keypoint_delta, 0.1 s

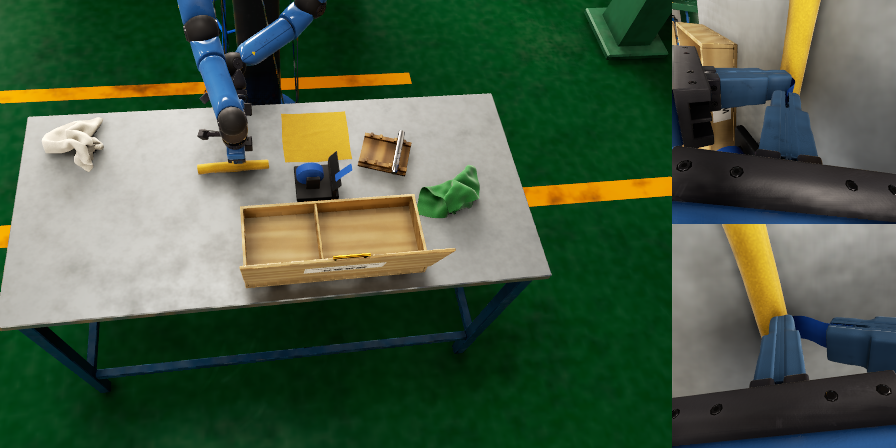R -184 1417 981, -2 99 15, -11 -15 98, 0. L -186 1393 1026, 8 61 -79, -6 80 60, 1. Base. Camera 2312, 7 88 48, 100 -8 0

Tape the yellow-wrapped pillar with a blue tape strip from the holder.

R500502500500500501500500501 L500500500500497496500504502 B500500500
